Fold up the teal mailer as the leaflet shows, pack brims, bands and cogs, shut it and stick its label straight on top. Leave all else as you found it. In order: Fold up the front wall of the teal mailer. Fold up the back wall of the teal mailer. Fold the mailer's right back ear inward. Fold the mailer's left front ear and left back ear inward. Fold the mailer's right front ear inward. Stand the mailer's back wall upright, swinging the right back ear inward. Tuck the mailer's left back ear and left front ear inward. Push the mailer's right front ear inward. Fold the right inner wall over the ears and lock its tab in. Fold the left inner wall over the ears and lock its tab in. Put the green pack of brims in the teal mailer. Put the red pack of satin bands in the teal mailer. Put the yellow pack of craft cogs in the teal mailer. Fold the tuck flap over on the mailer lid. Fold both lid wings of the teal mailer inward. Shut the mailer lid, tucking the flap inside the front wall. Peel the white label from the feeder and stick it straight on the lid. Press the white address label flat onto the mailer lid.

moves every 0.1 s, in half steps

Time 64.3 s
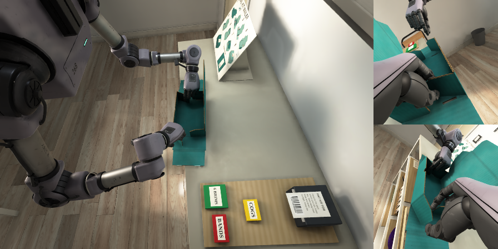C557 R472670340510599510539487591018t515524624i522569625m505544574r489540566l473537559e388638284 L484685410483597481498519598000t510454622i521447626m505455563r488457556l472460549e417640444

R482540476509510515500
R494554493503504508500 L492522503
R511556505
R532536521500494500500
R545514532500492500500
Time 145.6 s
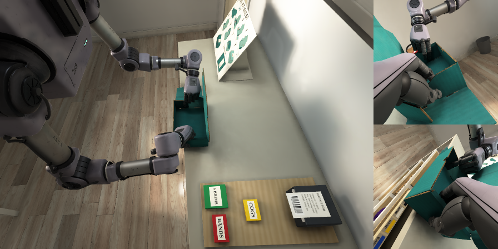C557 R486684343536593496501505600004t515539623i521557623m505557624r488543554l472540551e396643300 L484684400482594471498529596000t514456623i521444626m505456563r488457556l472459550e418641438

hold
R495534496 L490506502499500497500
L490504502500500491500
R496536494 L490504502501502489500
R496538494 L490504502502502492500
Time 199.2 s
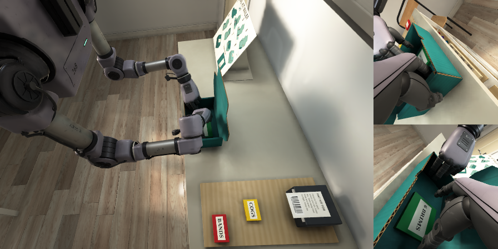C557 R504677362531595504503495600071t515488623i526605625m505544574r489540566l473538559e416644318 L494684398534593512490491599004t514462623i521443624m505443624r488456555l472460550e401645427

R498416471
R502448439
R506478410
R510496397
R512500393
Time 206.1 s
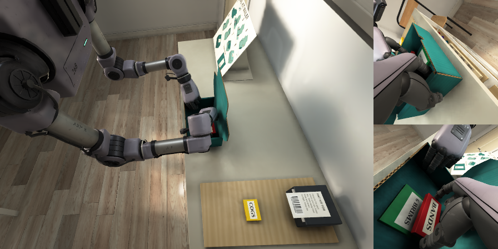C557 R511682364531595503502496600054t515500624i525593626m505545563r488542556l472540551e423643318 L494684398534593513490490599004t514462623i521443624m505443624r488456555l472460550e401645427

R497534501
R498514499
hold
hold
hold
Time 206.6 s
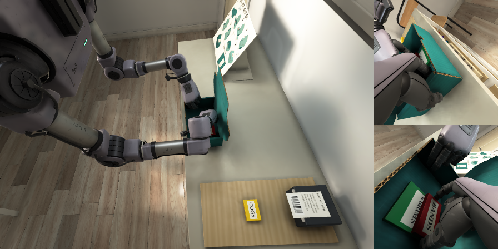C557 R511684364531595504502495600054t515500624i525593626m505545563r488542556l472540551e423643318 L494685399534593513490490599004t514462623i521443624m505443624r488456555l472460550e401644427

hold
hold
R497500497
hold
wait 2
Rt502510501i499490501r500501500
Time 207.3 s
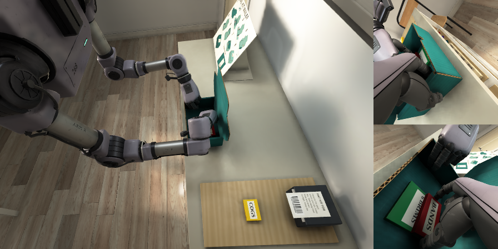C557 R511684364531595504502496600054t515500624i525593626m505545563r488542556l472540551e423643318 L494685399534593513489490599004t513462623i521443624m505443624r488456555l472460550e401644427

Rt501503500i500497500r500501500
Rt500499500i500501500r500499500
Rr500499500
hold
Rt500499500i500501500
Rt500497500i500503500
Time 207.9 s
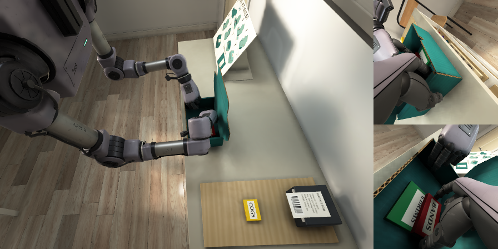C557 R511684364531595504502496600058t515498624i525596626m505545563r488542556l472540551e423643318 L494685398534593513489490599004t513462623i521443624m505443624r488456555l472460550e401644427

Rt500494500i501506500m500499503r500499503l500499502
Ri500504500m500499507r500499505l500499504
Ri500501500m500498507r500500507l500499505
Rm500500506r500499506l500499505
Rm500500504r500499505l500499504
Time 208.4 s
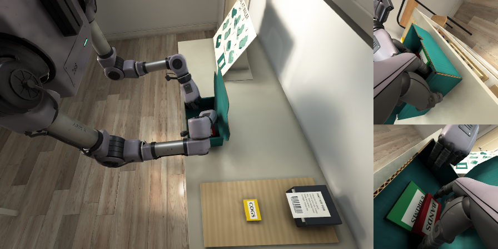C557 R511684364531595504502496600065t515492624i525601626m505543571r489541563l473538556e423643318 L494685398534593513489490599004t513462623i521443624m505443624r488456555l472460550e401644427

R498496499m500501503l500499503
R496472498
R495444496m500500501r500500501
R494424484
R494422466
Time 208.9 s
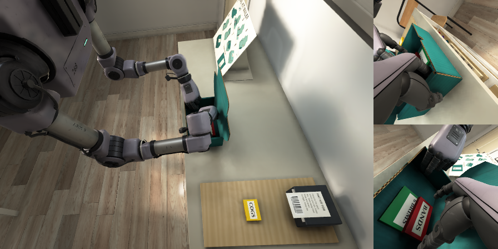C557 R511674362531595504502496600065t515492624i525601626m505544574r489540566l473537559e423643317 L494684399534593513489491599004t513462623i521443624m505443624r488456555l472460550e401644427

R492446430
R492480402
R491500386501502503500
R493502382
R491502381500502500500
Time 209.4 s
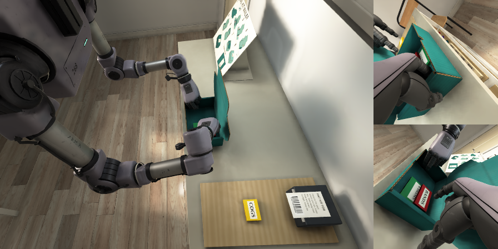C557 R509667339531595504503495600065t515492624i525601626m505543574r489540566l473537559e424641292 L494684398534593513490491599004t513462623i521443624m505443624r488456555l472460550e401644427

R494504383498502499500
R510506392
R530506397500502500500
R551508403500502500500
R565512411
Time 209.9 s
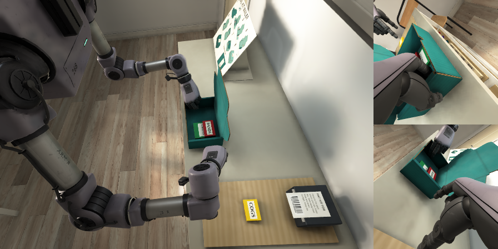C557 R515668311531595504504495600065t515492624i525601626m505543574r489540566l473537559e426633270 L494685398534593513489491599004t513462623i521443624m505443624r488456555l472460550e401644427

R573512413498502499500
R572512414
R573512413498502499500
R575512413
R576512412497504501500
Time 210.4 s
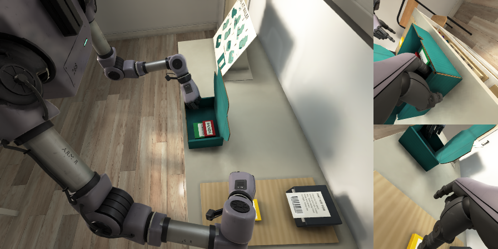C557 R532671290531595503506495600065t515492624i525601626m505543574r489540566l473537559e443624267 L494684399534593513489490599004t513462623i521443624m505443624r488456555l472460550e401644427

R570512420
R543508449
R515504483498500499500
hold
hold
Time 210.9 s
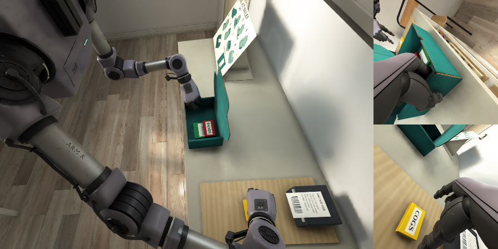C557 R544672277531595502507495600065t515492624i525601626m505543574r489540566l473537559e455616268 L494685399534593513489490599004t513462623i521443624m505443624r488456555l472460550e401644427

hold
hold
R497502503
hold
R497502503
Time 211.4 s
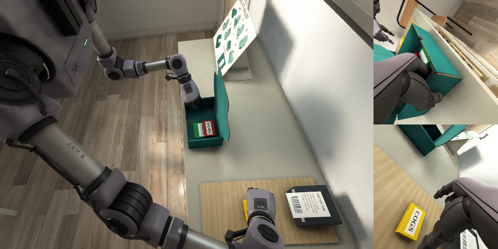C557 R544672277531595502507496600065t515492624i525601626m505543574r489540566l473537559e455617268 L494685399534593513489490599004t513462623i521443624m505443624r488456555l472460550e401644427

hold
hold
hold
R499538497t501503500i500497500
R500572496500502500500t500503501i500497501
R498574499t500507501i499493501m500500498r500500498l500500499
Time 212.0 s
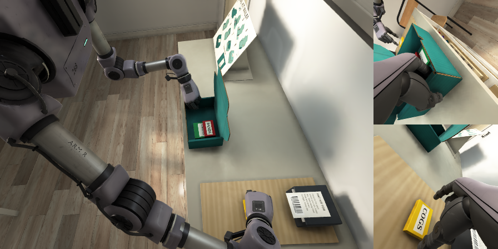C557 R544681277531595502508495600062t515494625i525598626m505543574r489540566l473537559e457616270 L494685399534593513489490599004t513462623i521443624m505443624r488456555l472460550e401645427

R497552501t500502500i500498500m500500501r500501500l500500501
R498528499t500501500m500500501r500501500l500501500
Rt500506501i500495501m500500499r500500499l500501499
Rt500498500i500502500m500501500r500499500l500501500
Rt500503500i500498500m500500499l500499500
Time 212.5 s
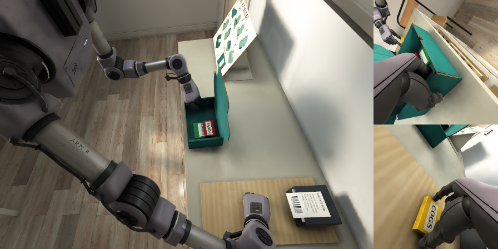C557 R544686277531595502508496600054t515499626i525593627m505544573r489540565l473538559e460616272 L494685399534593513489490599004t513462623i521443624m505443624r488456555l472460550e401644427

Rt500506500i500494500m500500497r500500498l500500498
Rt500511501i499489501r500500497
Rt500510501i499491501m500500497r500500497l500500497
R498500499t500492498i501509498m500500503r500500503l500499502
Rt500488498i501511498m500500504
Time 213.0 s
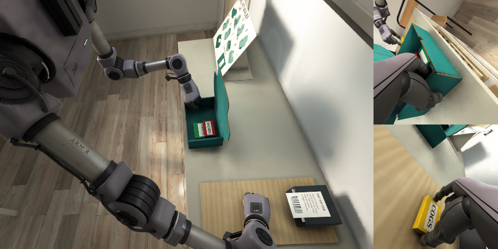C557 R544686277531595501508496600051t515502625i525591627m505544572r489540564l473537558e460616272 L494685399534593513489490599004t513462623i521443624m505443624r488456555l472460550e401644427

Rt501488498i501511498l500500503
Rt500496499i500503499
Rt500501500i500499500
Rt500505500i500496500
Rt500508500i499493500
Rt500510500i499491500
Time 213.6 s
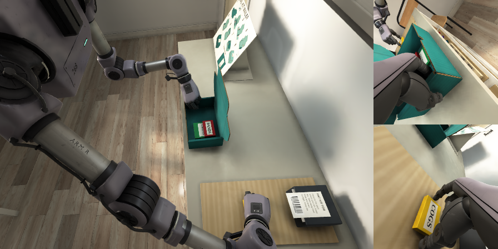C557 R544686277531595502508496600057t515498624i525595625m505544574r489540566l473538560e460615272 L494685399534593513489490599004t513462623i521443624m505443624r488456555l472460550e401644427

Rt500506500
Rt500506500i499494500
Rt500505500r500500499
Rt500509500i499491500m500500498r500500498l500500498
Rt501514500i499487500m500500497r500500497
